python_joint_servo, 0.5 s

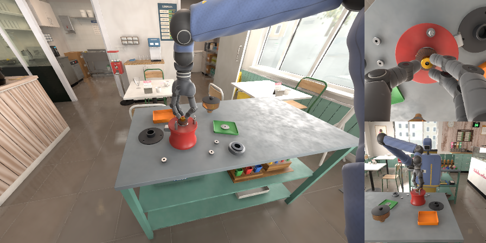R joints 133 28 -114 113 -72 33 121, 664 -85 1017, 0 0 -100, 62 79 0, 14, tips 0 -19 176, 15 17 178, -15 17 178. Torso joints 502. Camera 143 -15 1336, 82 -10 -57, -12 -99 0
arm.servo_j([2.328, 0.480, -1.998, 1.980, -1.264, 0.583, 2.109])
arm.gripper.move(0.014)
arm.move_thumb(0.000, -0.019, 0.176)
arm.move_index(0.015, 0.017, 0.178)
arm.move_middle(-0.015, 0.017, 0.178)
torso.move(0.502)

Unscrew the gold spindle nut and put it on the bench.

arm.servo_j([2.310, 0.483, -1.992, 1.991, -1.260, 0.564, 2.641])
arm.gripper.move(0.006)
arm.move_thumb(0.000, -0.015, 0.176)
arm.move_index(0.015, 0.013, 0.178)
arm.move_middle(-0.015, 0.013, 0.178)
